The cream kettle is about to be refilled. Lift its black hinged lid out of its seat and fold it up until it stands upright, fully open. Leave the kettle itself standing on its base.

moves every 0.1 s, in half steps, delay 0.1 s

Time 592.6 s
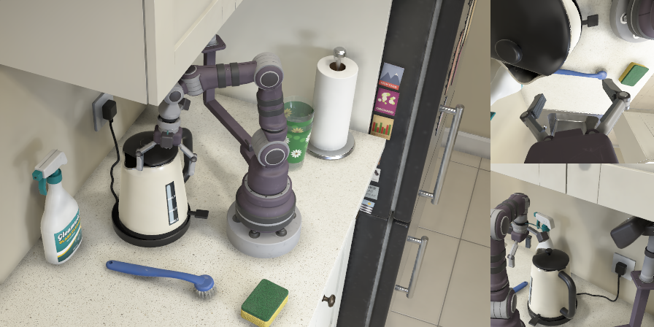C541 R471778563493599488600507498092e521724578

hold
R500496500503496503500
R499492498512492509500
R499484496523482517500
R496476495539472524500
R497468497550460531500
R497460499559450534500
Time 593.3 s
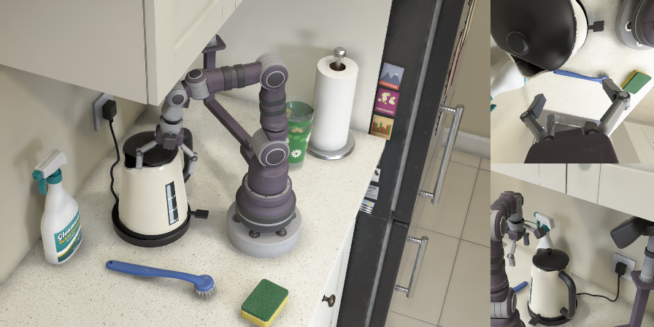C541 R471775563484599501598516510092e524724578

R499458504563444532500
R500458511565440527473
R499460520565438521500
R498462529563434515500
R498466541556430507500
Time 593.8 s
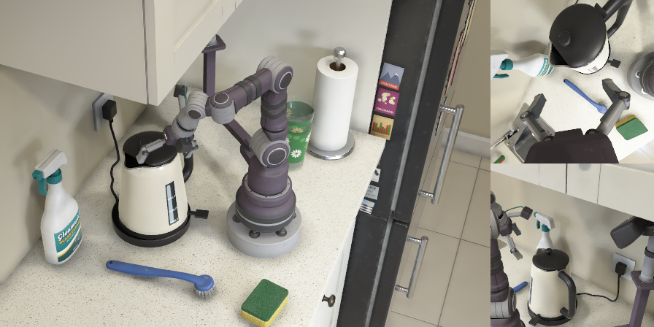C541 R470768564460588527583522552092e524724576

R498470552548426502500
R498478558535432496500
R499486560521440492500
R498494552510454492500
R500498540502466493500
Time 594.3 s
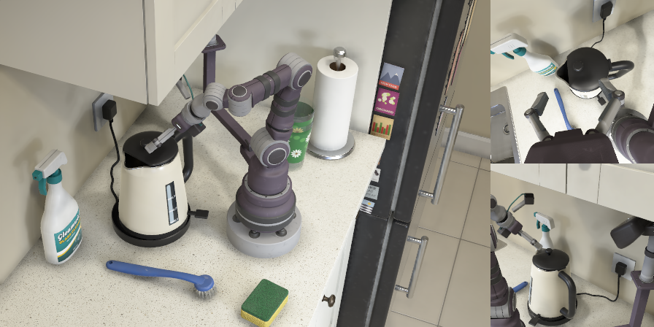C541 R470762573444578529548502588081e535725581

R501500525499478496500
R501500515
hold
hold
hold
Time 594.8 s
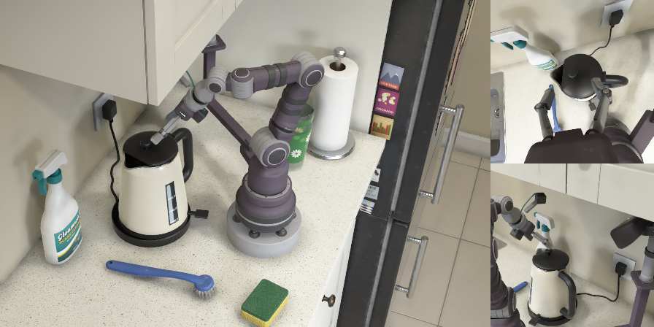C541 R470762579442579520532500595065e540727584

R498502501500500500477
R490514502
R482528504
R475540507
R469546509500502500500
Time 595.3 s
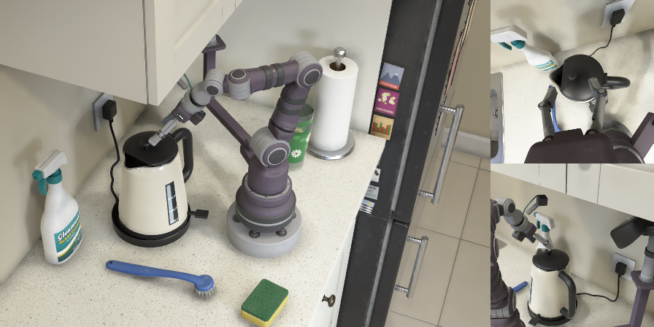C541 R468765580442579520532500595052e539727584

R469546509
R471540508
R479532506
R485522505
hold
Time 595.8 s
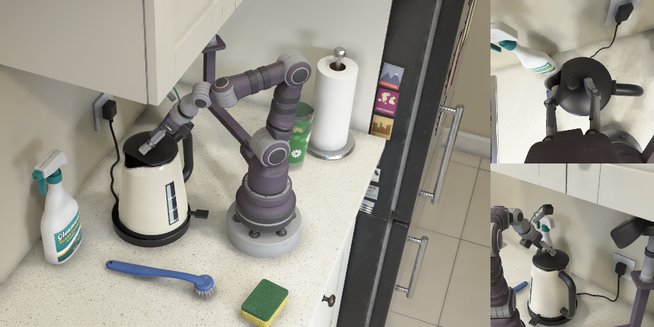C541 R462773581443579520533500594042e534725583

hold
hold
R500500500500500500460
R500500500500500500460
R500500500500500500460
R500500500500500500462
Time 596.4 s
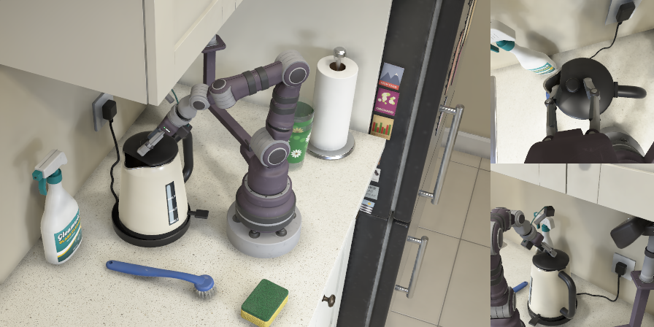C541 R462774582443579520533500594037e533725582

hold
hold
hold
hold
hold
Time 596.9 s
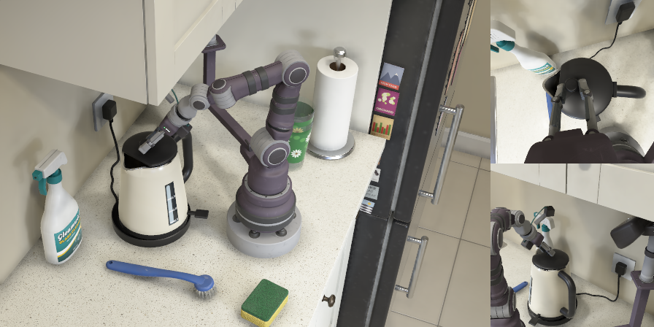C541 R462774582442579520533500594023e533725582

hold
R500498500496500501500
R501494502491500503500
R501488504483498506500
R504482505476498509500
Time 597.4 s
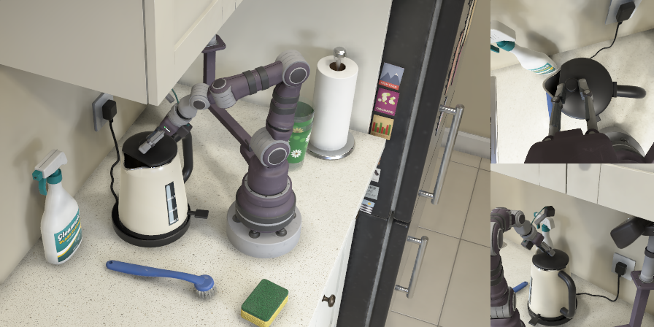C541 R462774582442579519533501594022e533725583

R508478510467498510500
R509474512460498513500
R512472515457496516500
R513472517455496516500
R515474518455496516500
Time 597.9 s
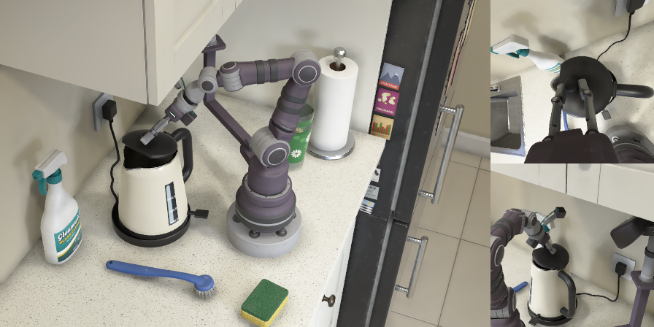C541 R463769584436577500531526592022e540727587

R516476520457494516500
R516478522457494516500
R517480524457492518500
R520482525457492518500
R520484525457490518500
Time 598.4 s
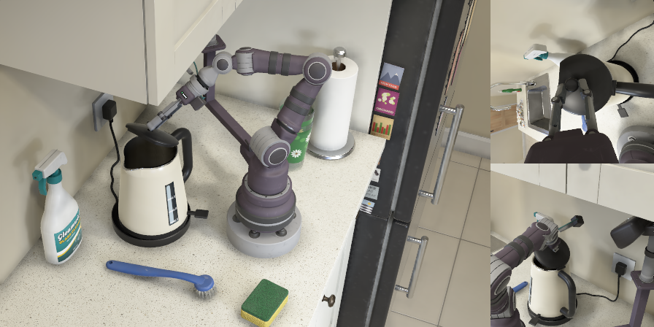C541 R466765588428564474522556580022e547733594

R520486525457488518500
R520488527458488520500
R520492527458488520500
R521494528459488521500
R521496528459486521500
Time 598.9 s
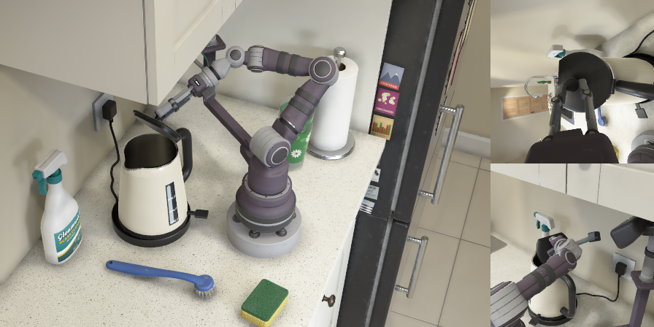C541 R470762593423543452507580560022e552741603

R520498527461486523500
R518502525465486521500
R516504520471488519500
R512504515478490515500
R508502510483492511500
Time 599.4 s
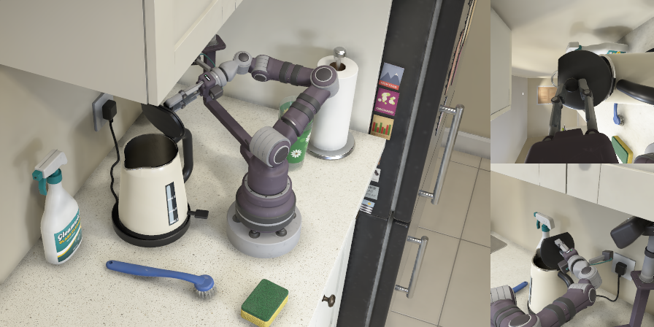C541 R474762599424516438489592537022e554754612

R506502504
hold
hold
hold
R499500498500498500521
hold
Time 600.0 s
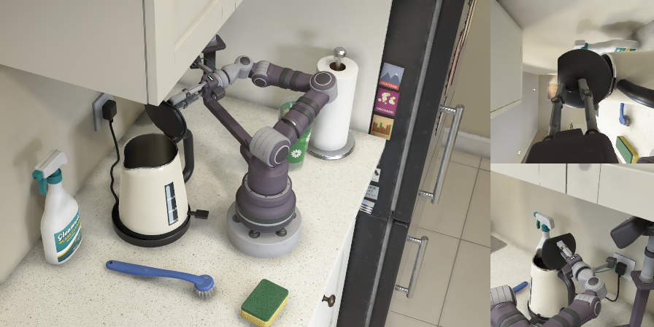C541 R475762600425507434484594529022e555758614

hold
R500500500
hold
hold
R503500501500500500511
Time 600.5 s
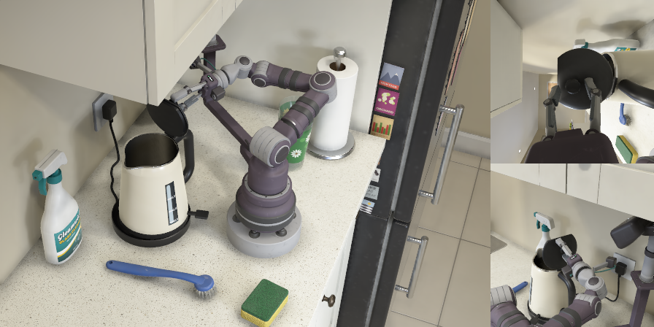C541 R475762600425507434483594529044e554759614

R509500507e502492495
R519498517e507492491
R535496532e511496490
R548494544
R556494554
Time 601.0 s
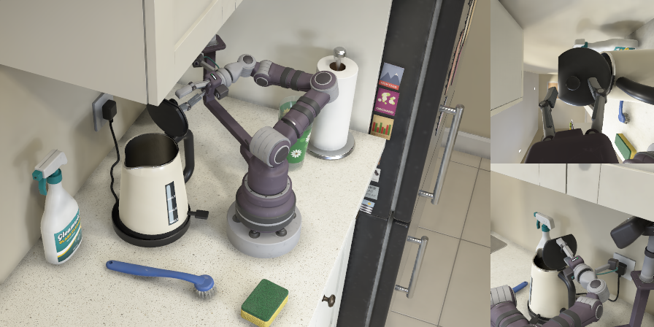C541 R478762602425507434483594529055e555758613

R559494555
R550494550
R539494537
R523496523
hold
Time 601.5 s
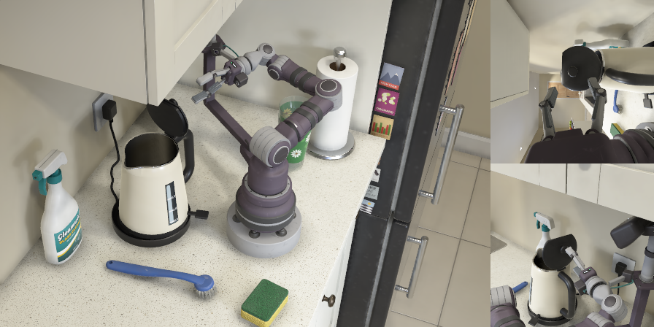C541 R488760612425507434483594529055e558763612

hold
hold
hold
hold
hold
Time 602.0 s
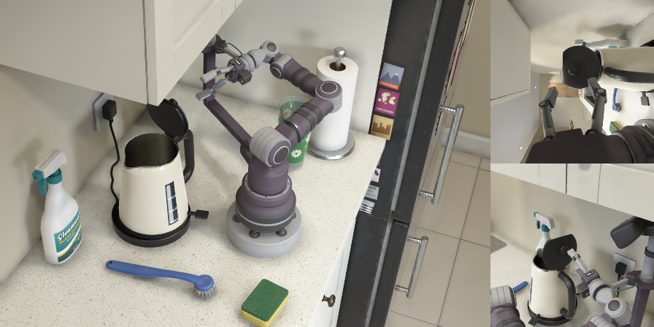C541 R489760614425507434483594529055e558764613

hold
hold
hold
hold
hold
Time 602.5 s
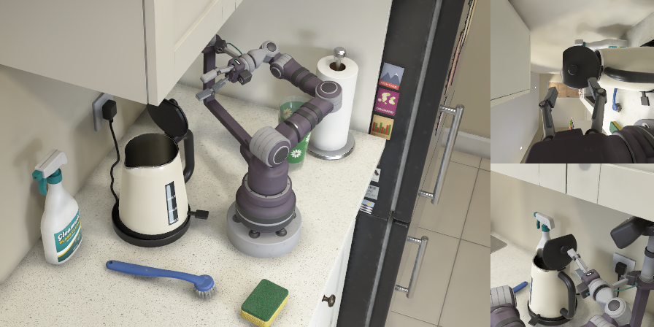C541 R489760614425507434483594529055e558764613

done
